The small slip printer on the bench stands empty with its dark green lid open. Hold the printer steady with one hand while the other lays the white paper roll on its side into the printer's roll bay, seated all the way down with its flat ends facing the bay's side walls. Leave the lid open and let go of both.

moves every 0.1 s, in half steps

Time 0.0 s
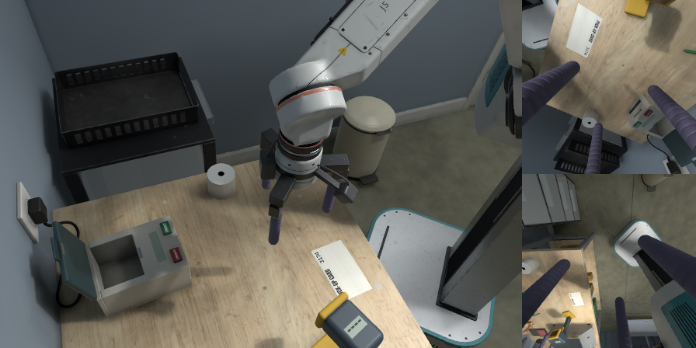C549 R569631474500600500542500591116e629562552 L517652357500600500458500409116e588540407

R504498502500500500460 L502498502500500500491
R502502502498500502460 L499500508500502500500
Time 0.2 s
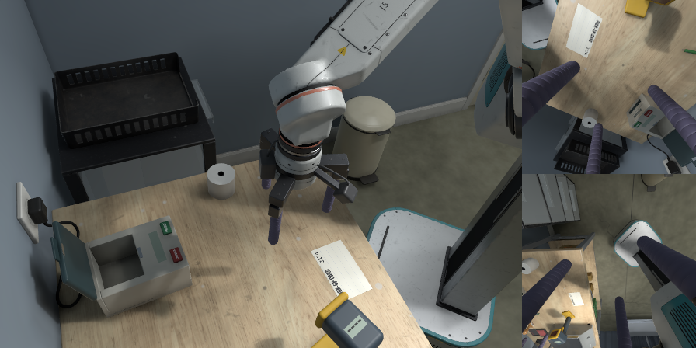C549 R569631474500600500542500591102e629562552 L517652357500600500457500410112e588540407

R500506502496498504460 L494504519500506502500
R497512506495496507460 L486510536500510504500
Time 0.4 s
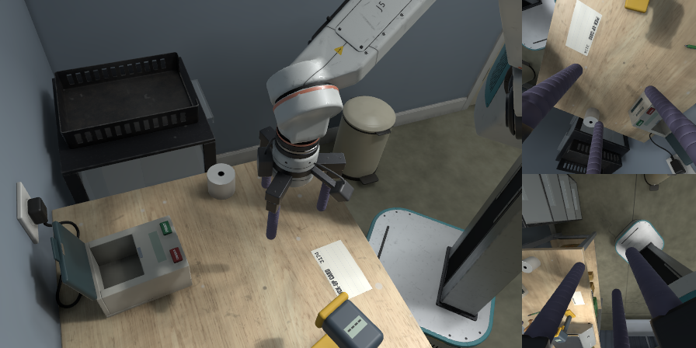C549 R569632474498600498541502591067e629563554 L516653360499600500455500411107e587540407

R495518509493496511500 L478516553501516506500
R493528511492494515500 L468524570501520508500
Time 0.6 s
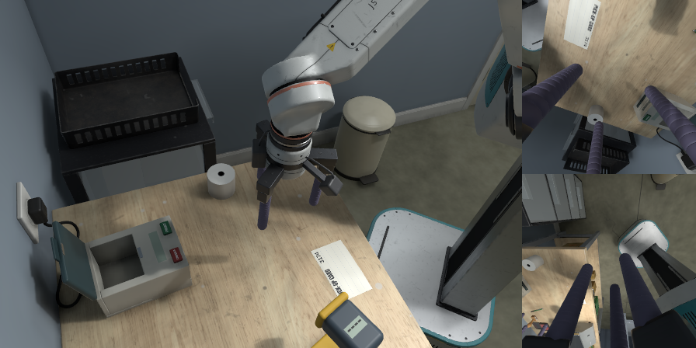C549 R568634475494600496540507592049e630565556 L512655366497600501449499414107e587540408

R491534511488492519500 L461528583501524510500e486512522
R487538512486492522500 L456530590501528510500e482514522
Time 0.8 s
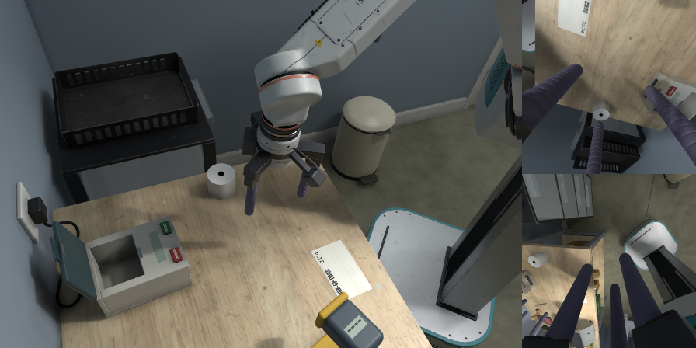C549 R566639476486599491536514592049e632568561 L507659376494600501441497420107e586541411

R487540513485492524500 L456530592503528510500e482516518
R487540512485490524500 L456532590503526510500
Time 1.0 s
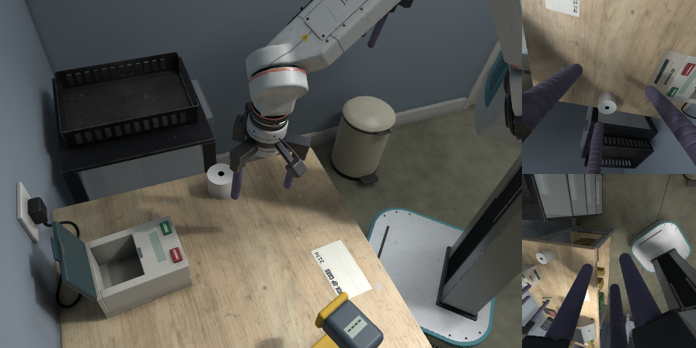C549 R565643478478596484531522592049e634573567 L502663386491600503433496426107e584543413

R487540512485490524500 L458534589503526510500
R487538512487492524500 L461540581503524510500
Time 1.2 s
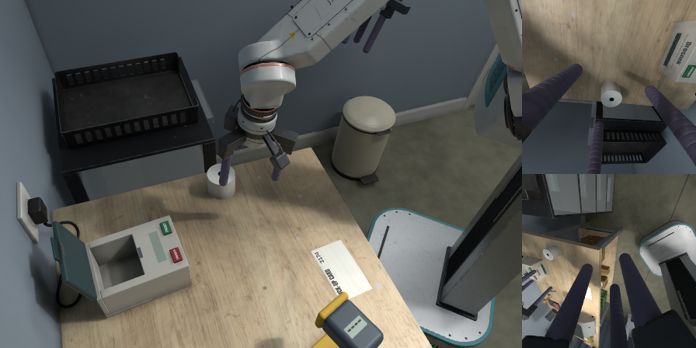C549 R563648479470593478526530592049e636579573 L497667395488599505426494433107e582545414

R489536511486492522500 L465550568503522510500
R491532509488492519500 L472556552501516508500
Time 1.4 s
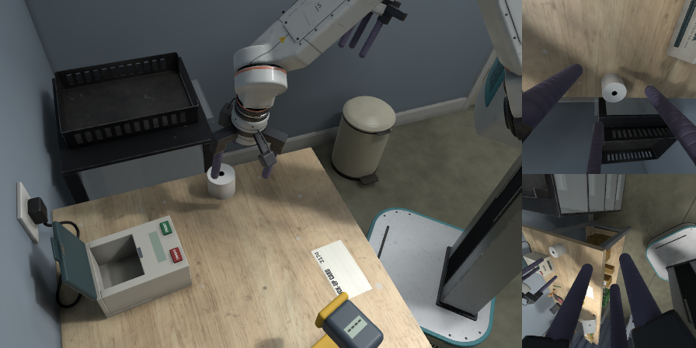C549 R561652480464589473520536591049e639584577 L493673402486599506421492439107e579547415

R493526507490494515500 L480558536501510506500
R496518504491496511500 L488550521e464530506
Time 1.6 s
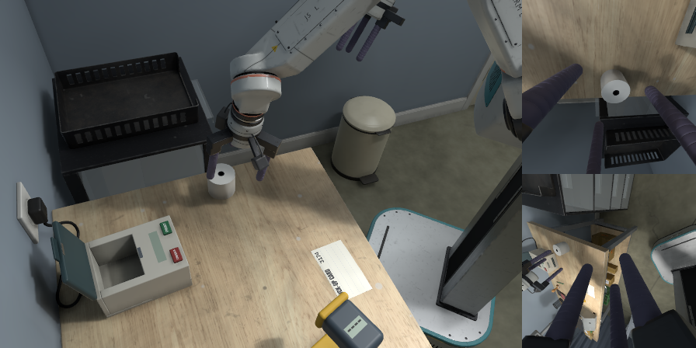C549 R560655481460586469516540590049e641588580 L491680406485599507419491442107e575550415

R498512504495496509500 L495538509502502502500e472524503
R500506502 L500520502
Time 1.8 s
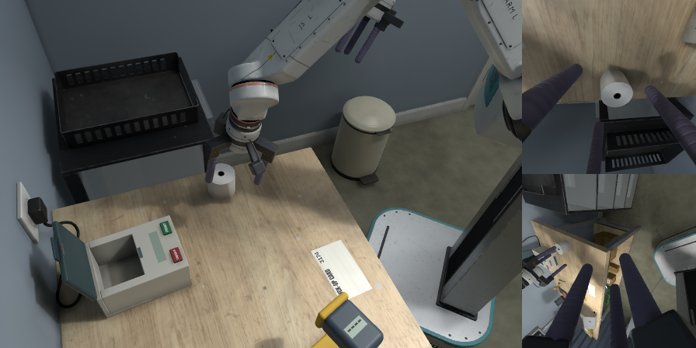C549 R560656482458585467514542590049e643591582 L491684407485599507419492442107e572553416

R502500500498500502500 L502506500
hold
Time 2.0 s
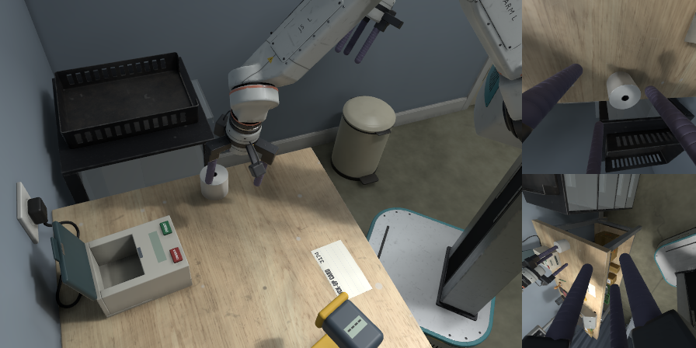C549 R560656481458584466514543589049e643591583 L491684407484598507419492442107e571553416

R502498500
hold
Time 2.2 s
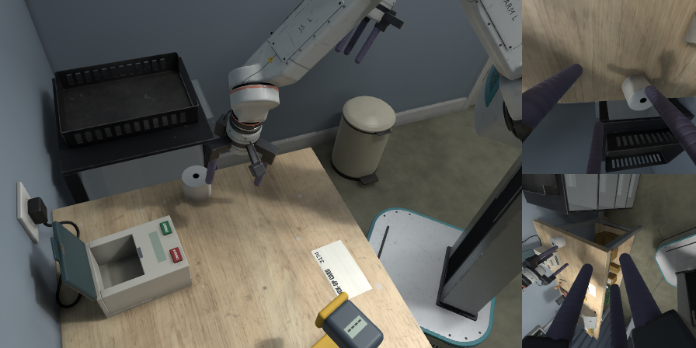C549 R560656481458584466514543589049e643591583 L491684407484598507419491442107e571553416

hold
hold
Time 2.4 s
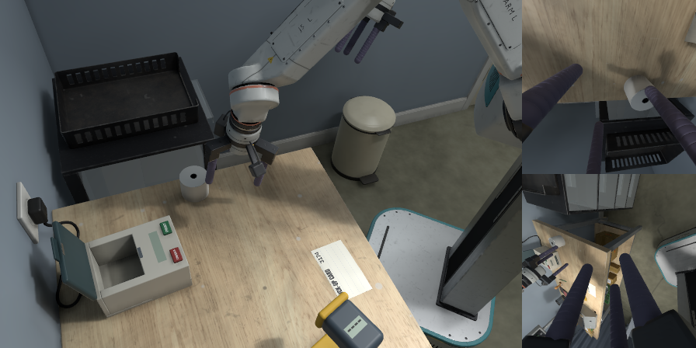C549 R560656481458584466514543589049e643591583 L491684407484598507419491442107e571553416

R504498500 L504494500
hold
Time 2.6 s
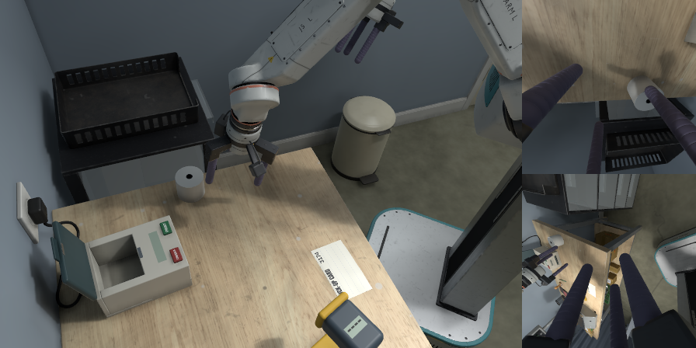C549 R560656481458584466514543589049e643591583 L491684407484598507419491442107e572553416

hold
hold
R502498500 L498498498
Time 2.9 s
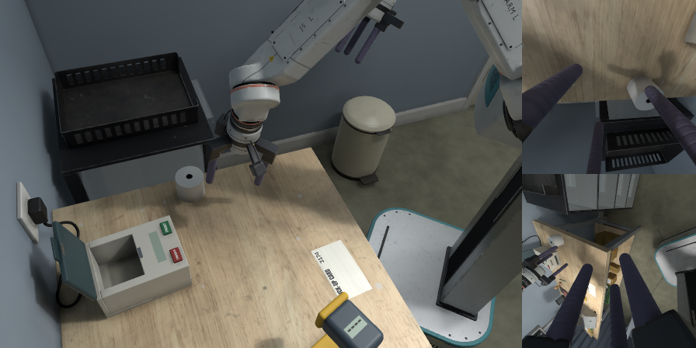C549 R560656481458584466514543589049e643591583 L491684407484598507419491442107e572553416

L486498498
L469500495500502500500
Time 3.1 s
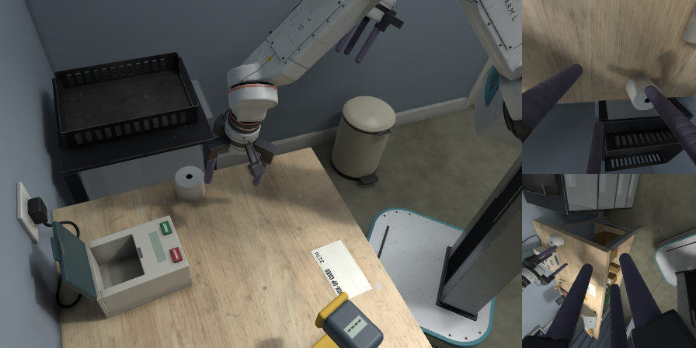C549 R560656481458584466514543589049e643591583 L489683406484598507419491442107e571554415

L445502492
L426508490
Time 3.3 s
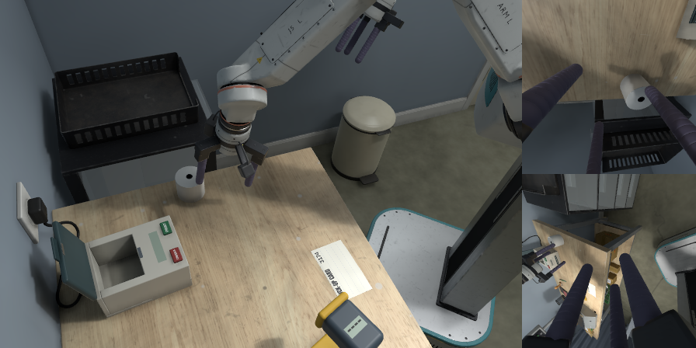C549 R560656482458584466514543589049e643591583 L484684406485599508418492443107e567557415

L433526492
L451542495
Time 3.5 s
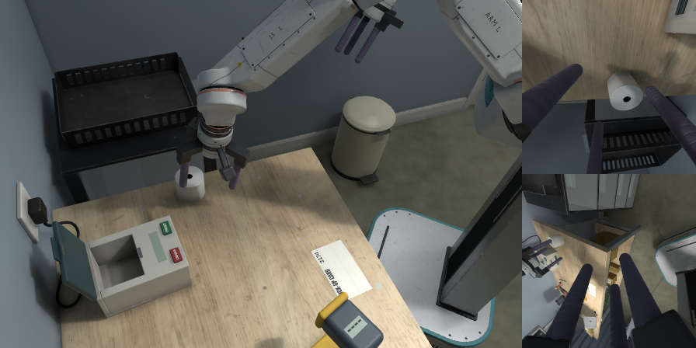C549 R560656481458584466514543589049e643591583 L475687405485599508418492443107e562563413

L476550499
L492550501e473540507
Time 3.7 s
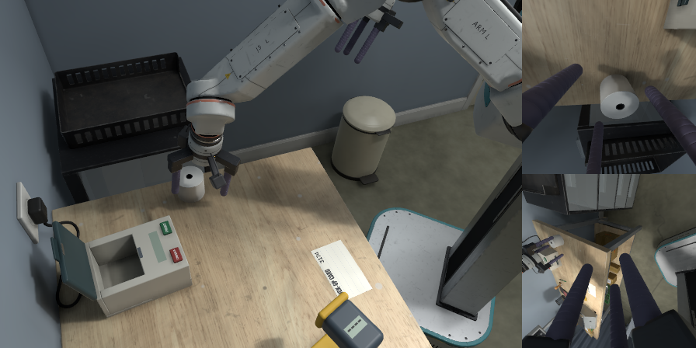C549 R560656481458584466514543589049e643591583 L472693404485599508419492443107e558567412

L500536502
L502520502
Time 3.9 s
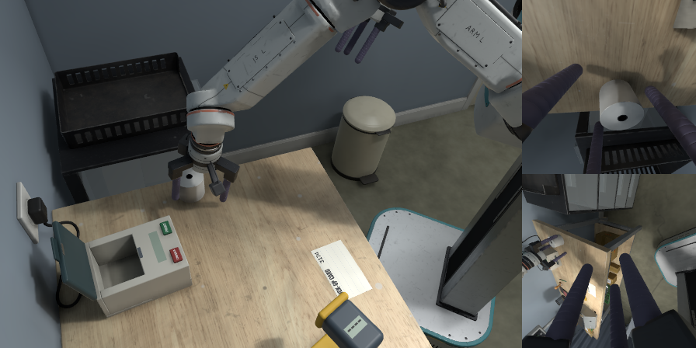C549 R560656481458584466514543589049e643591583 L472697405485599508419492443107e556570413

L504508500
hold
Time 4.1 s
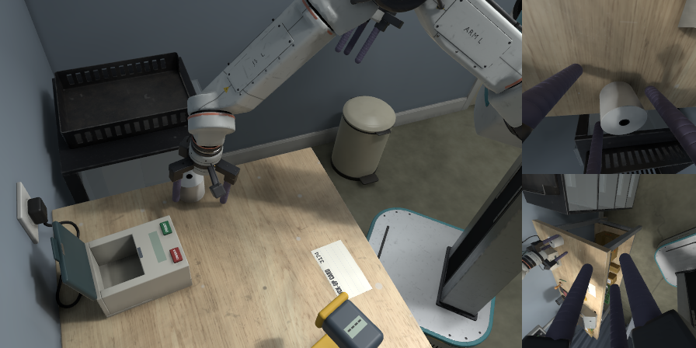C549 R560656481458584466514543589049e643591583 L472699405485599508418492443107e555571413

hold
hold
L502496502500500500461
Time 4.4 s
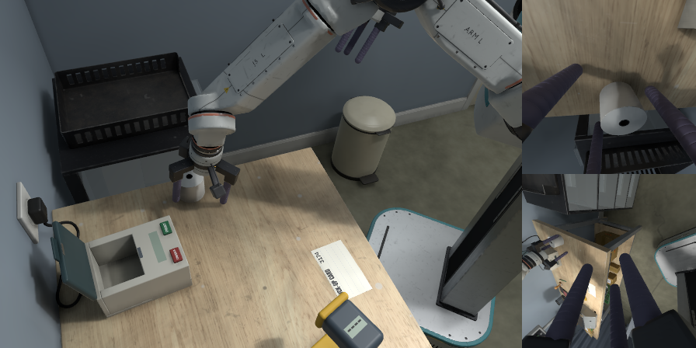C549 R560656481458584466514543589049e643591583 L472699405484598508419492443107e555571413

hold
L502494500
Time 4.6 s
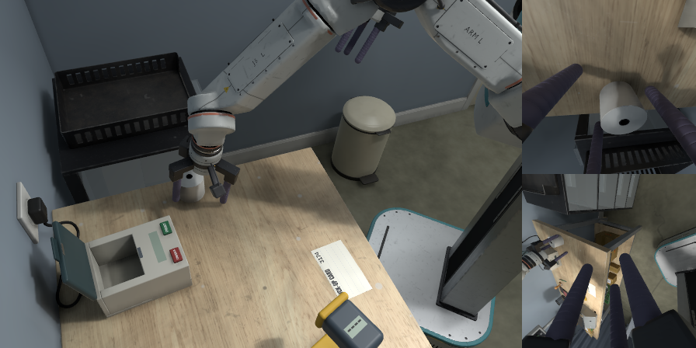C549 R560656481458584466514543589049e643591583 L472698405485599508418492443102e555571413

hold
L502494500
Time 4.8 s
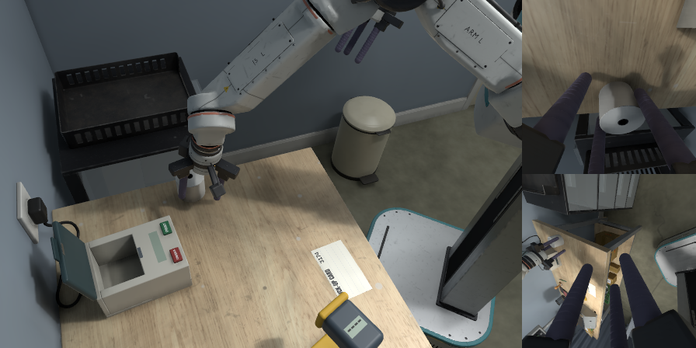C549 R560656481458584466514543589049e643591583 L472698405485599508419492443075e556571413

L502494500498500500500
L504490498496502498500
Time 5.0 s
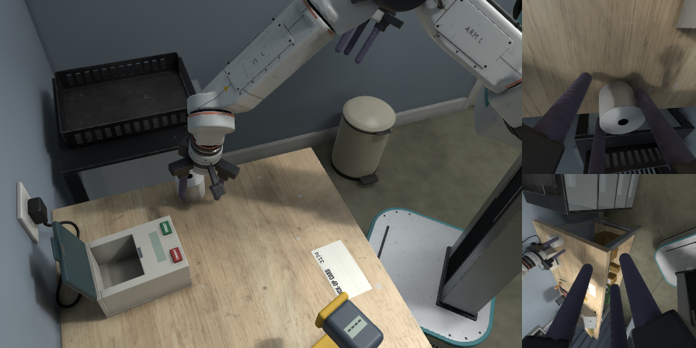C549 R560656481458584466514543589049e643591583 L472698405485599507419491443075e556571414

L507488493493504495500
L511480487489506491490
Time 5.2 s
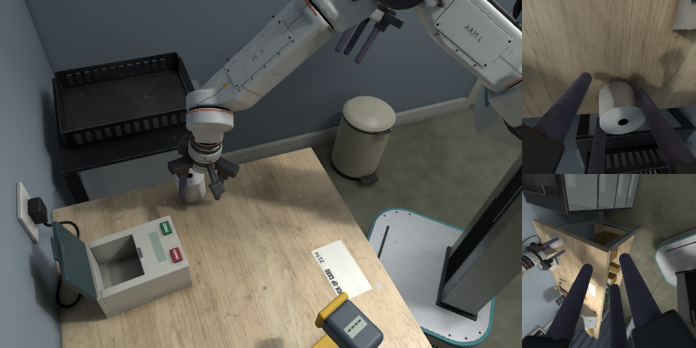C549 R560656481458584466514543589049e643591583 L472697404487599505417492444075e556571415

L514474478485508488500
L517470472478512482500
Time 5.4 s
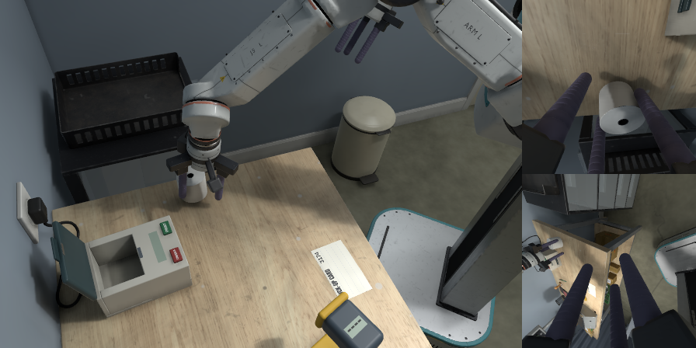C549 R560656481458584466514543589049e643591583 L473695402491600500415492447075e556571417

L518470468475514479500
L520472464473514479500
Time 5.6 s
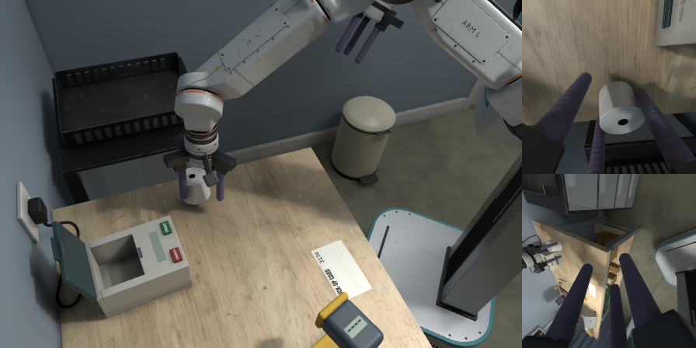C549 R560656481458584466514543589049e643591583 L475692398499600491412495452075e556573421

L522476459473514479500
L525480455473514479500
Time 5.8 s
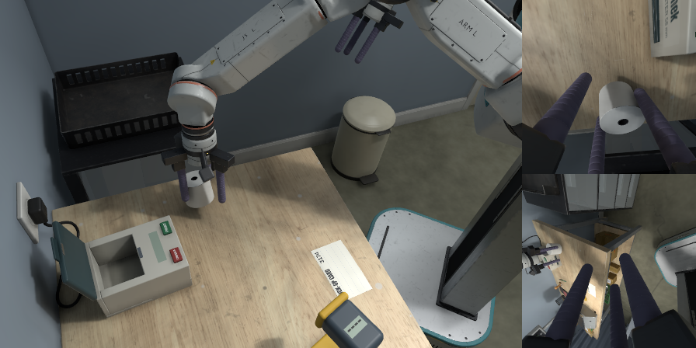C549 R560656481458584466514543589049e643591583 L477689394507598480409498458075e556575423

L529480450473514479500
L532484446473514479500
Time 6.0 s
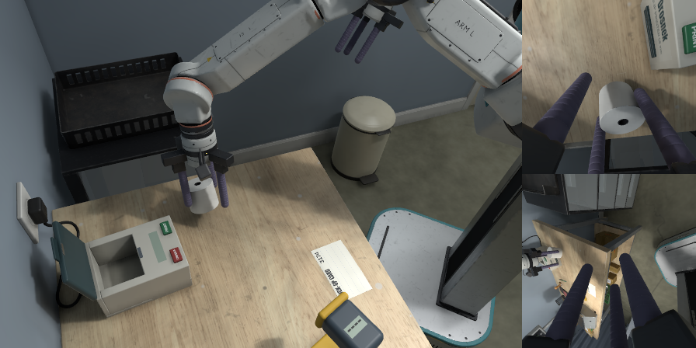C549 R560656481458584466514543589049e643591583 L480687388513595470407501463075e556577425

L534488442473514479500e491536523
L535490438473514477500
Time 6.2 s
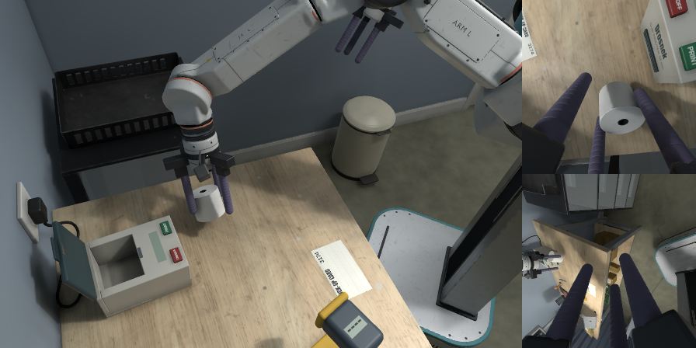C549 R560656481458584466514543589049e643591583 L483686382519590460406505467075e555580428

L535490436473514477500
L535490436473516479500
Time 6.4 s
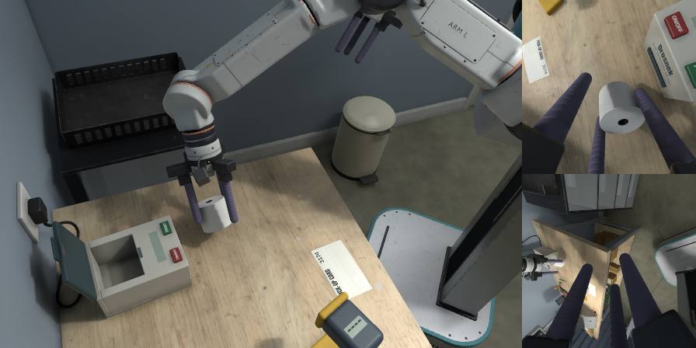C549 R560656481458584466514543589049e643591583 L487686375524583450405511472075e554583429

L537490435473516479500
L537490437473514479500
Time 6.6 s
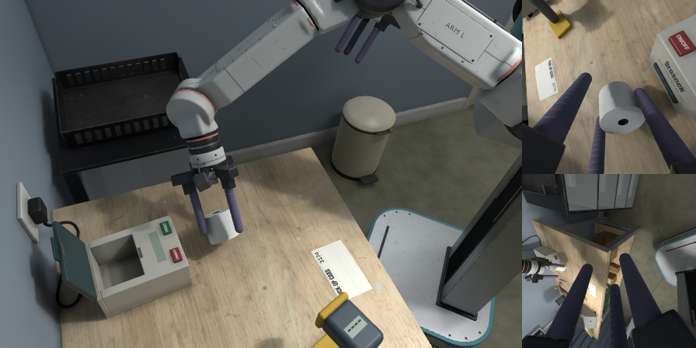C549 R560656481458584466514543589049e643591583 L491685368528576441404516476075e554586432

L533488438471514479500
L532492442471514479500
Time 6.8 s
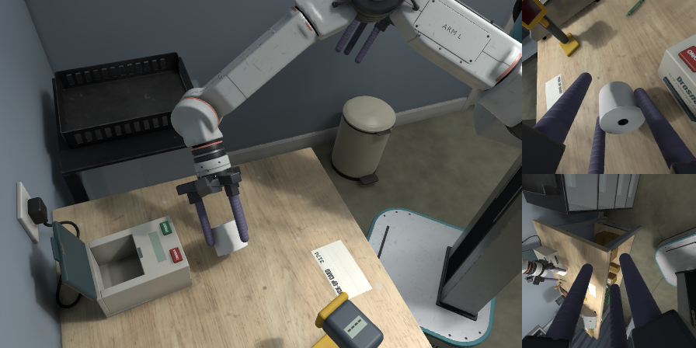C549 R560656481458584466514543589049e643591583 L494684361530567432405522479075e554589434

L528494448473514479500
L523498457473514479500
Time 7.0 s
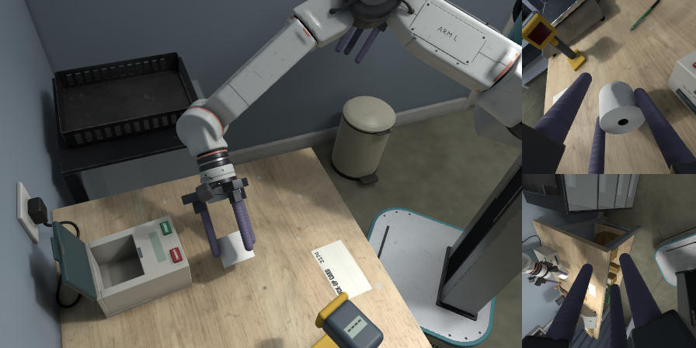C549 R560656481458584466514543589049e643591583 L497684355531557424406528482075e553593436

L520502462473514479500e495564527
L518504466473514479500
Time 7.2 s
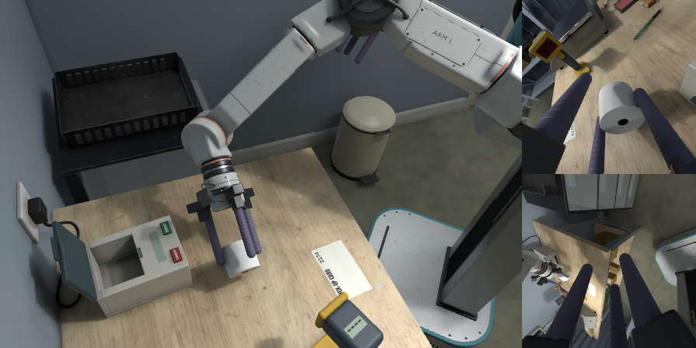C549 R560656481458584466514543589049e643591583 L499684350531546417407534484075e553599439

L517504470473514479500
L515508474476514481500
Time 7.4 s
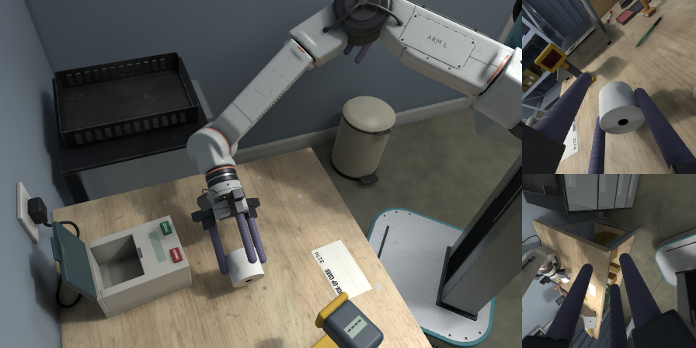C549 R560656481458584466514543589049e643591583 L501685347530535412409540485075e553606442

L512512481478514482500
L509514487482510486500
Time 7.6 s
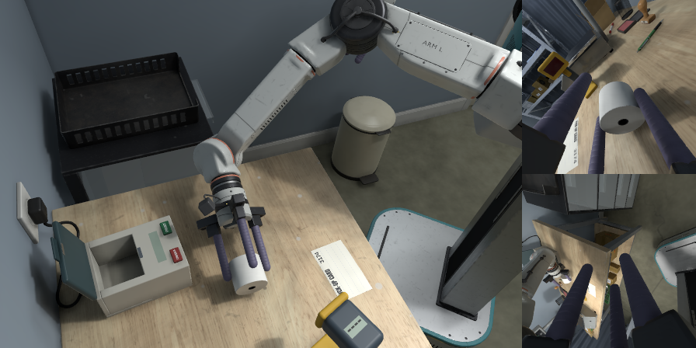C549 R560656481458584466514543589049e643591583 L502686345528526407412545486075e553612444

L505514491487506489500
L502512496491504493500
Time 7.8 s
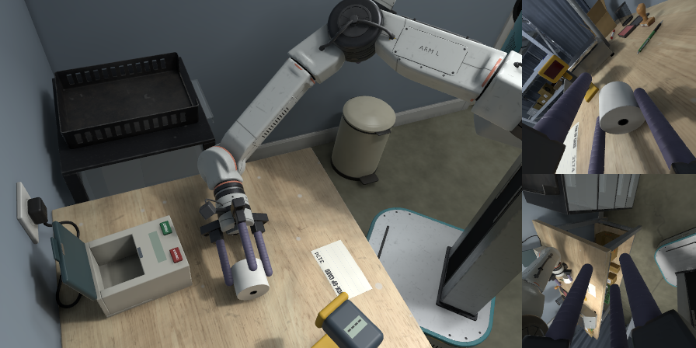C549 R560656481458584466514543589049e643591583 L502688344526520406413548486075e553616444

L502508500496504496500
hold
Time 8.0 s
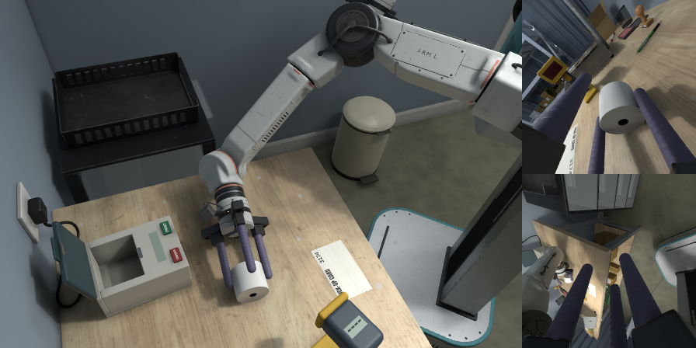C549 R560656481458584466514543589049e643591583 L502690344525517405414549486075e553618444

hold
hold
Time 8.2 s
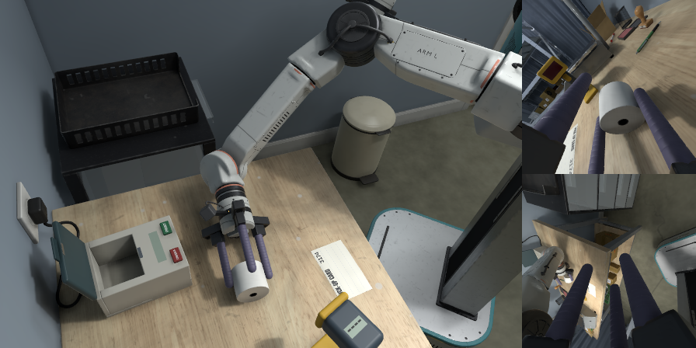C549 R560656481458584466514543589049e643591583 L502690344525517405414549486075e553618445

hold
L502498500500500500540
L502498500500500500540
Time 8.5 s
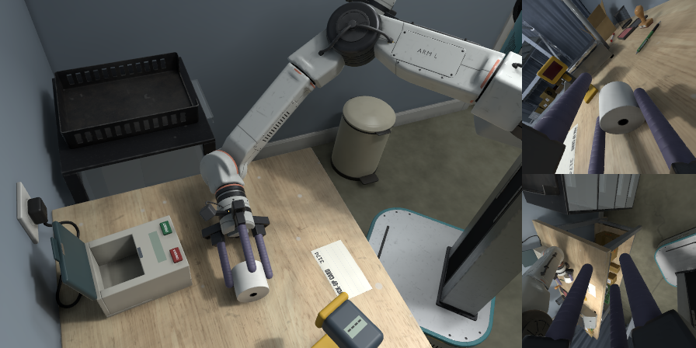C549 R560656481458584466514543589049e643591583 L502690344525517405414549486077e553618445

L502496500500500500539
L502494500
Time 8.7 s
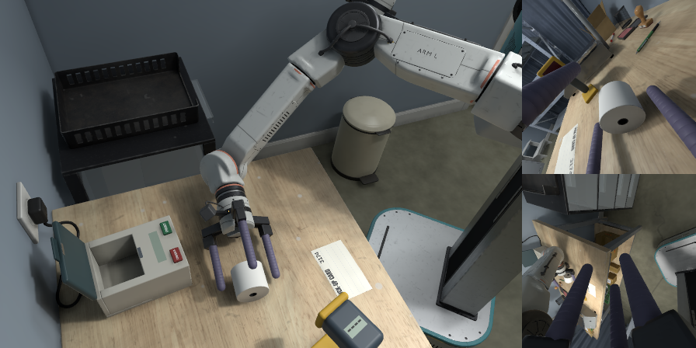C549 R560656481458584466514543589049e643591583 L502689344525517405414549486116e553618445

L501488506
L498480514
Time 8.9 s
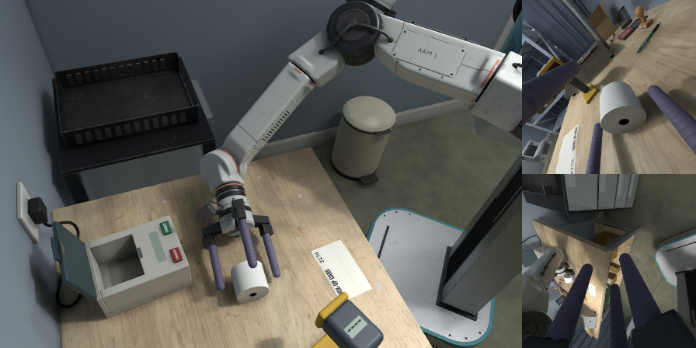C549 R560656481458584466514543589049e643591583 L502689344525517405414549486116e554618445

L493466525
L487452532504498502500
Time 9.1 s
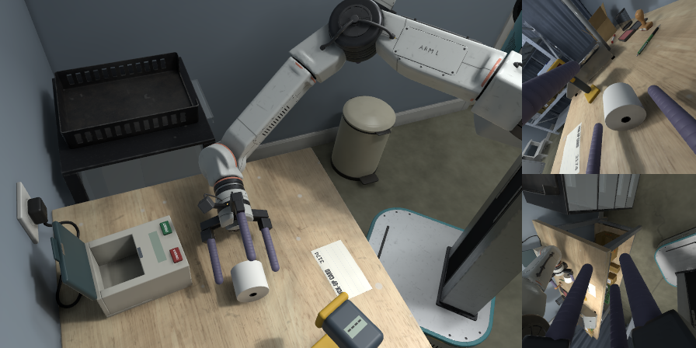C549 R560656481458584466514543589049e643591583 L501685347525517405414549486116e555615446

L478438533510498503500
L469430528515496506500
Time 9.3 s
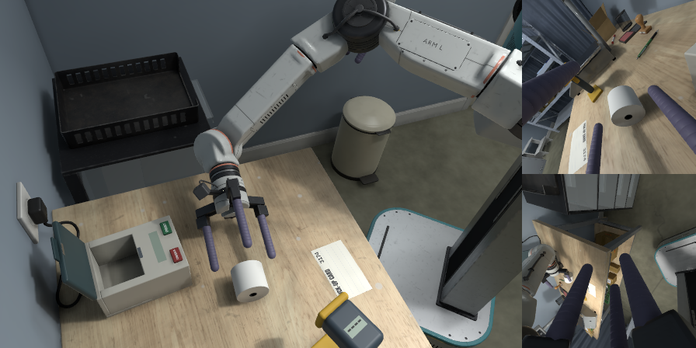C549 R560656482458584466514543589049e643591583 L498679351525521406414549488116e555609446

L462434516521494510500
L454448505529494509500
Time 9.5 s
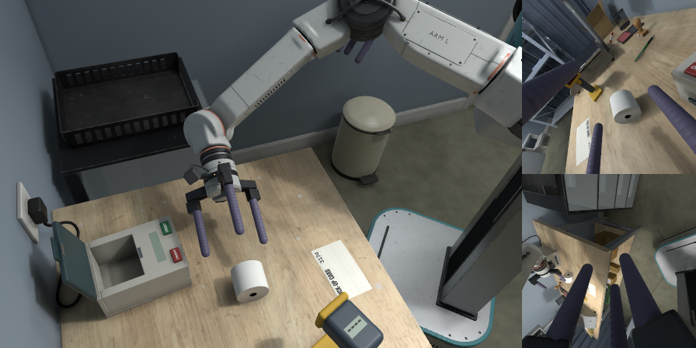C549 R560656482458584466514543589049e643591583 L494672353526529408412546489116e555602444

L449462498531494511500
L447476494532494513500
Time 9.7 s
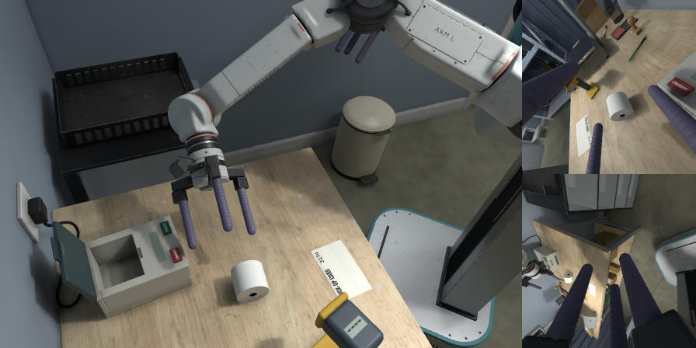C549 R560656482458584466514543589049e643591583 L488667353527541413411544493116e553595437

L447492496534494512500
L445502498534494512500
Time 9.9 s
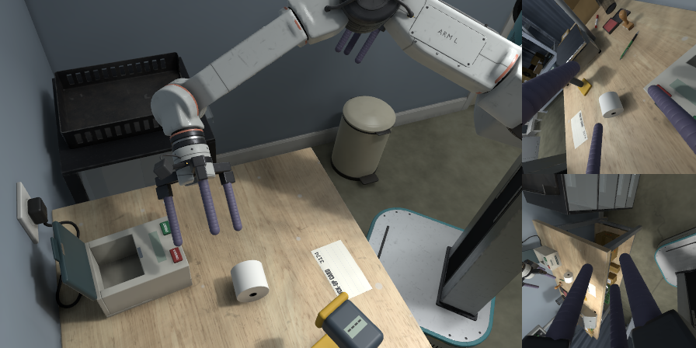C549 R560656481458584466514543589049e643591583 L482666353527553420409541496116e551591429

L447508498534494512500
L447510496534494512500
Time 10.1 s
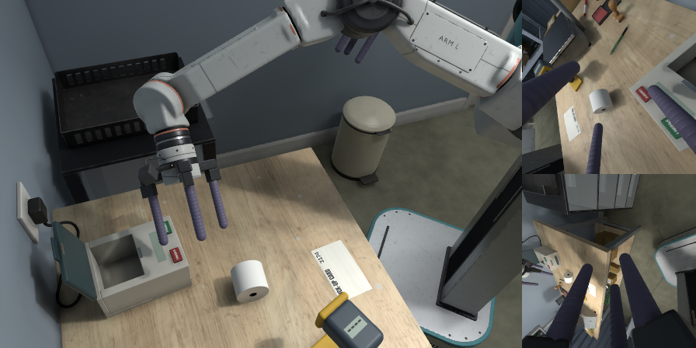C549 R560656481458584466514543589049e643591583 L476667352527564428407537498116e548590421

L447516498534494512500
L448522500532494513500
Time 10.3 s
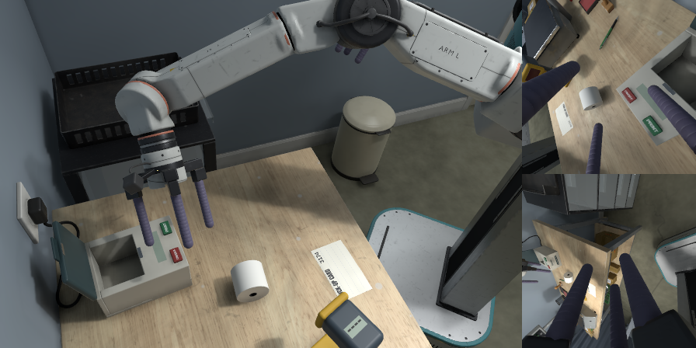C549 R560656481458584466514543589049e643591583 L470669352525573437406533501116e545591412

L454524499527496511500
L464524500523496509500
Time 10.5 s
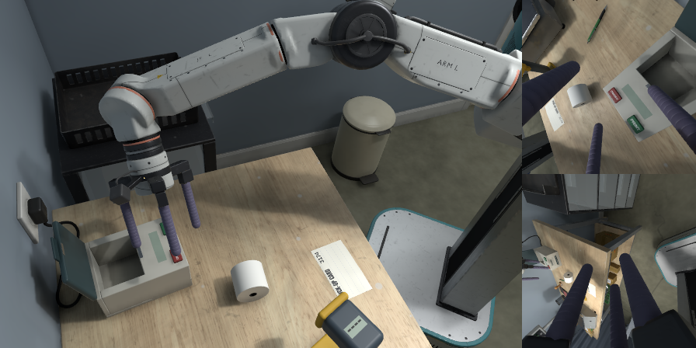C549 R560656481458584466514543589049e643591583 L464672352524581446404529502116e543595404

L476518501519496508500
L486510502513498507500
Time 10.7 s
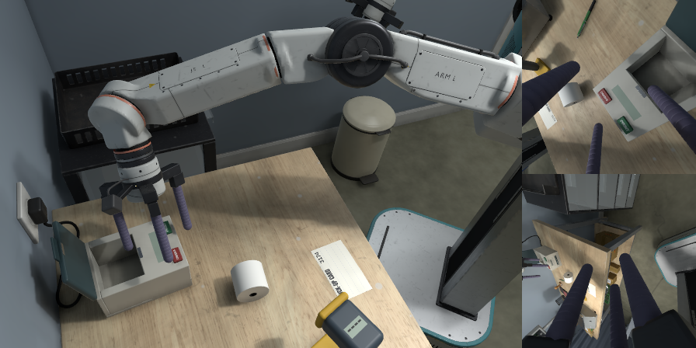C549 R560656481458584466514543589049e643591583 L460675352522585452404527502116e542599399

L494502501
hold
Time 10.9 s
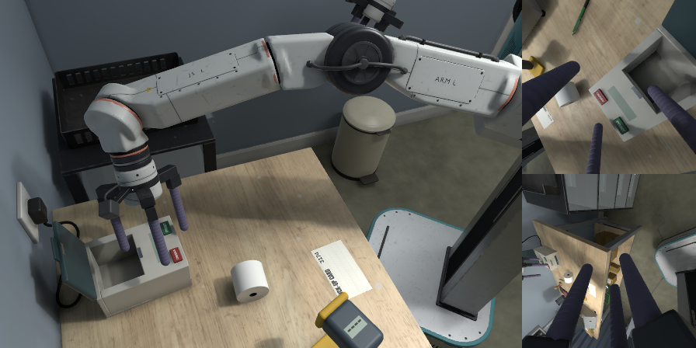C549 R560656481458584466514543589049e643591583 L459675352521587455403525503116e541600397

hold
hold
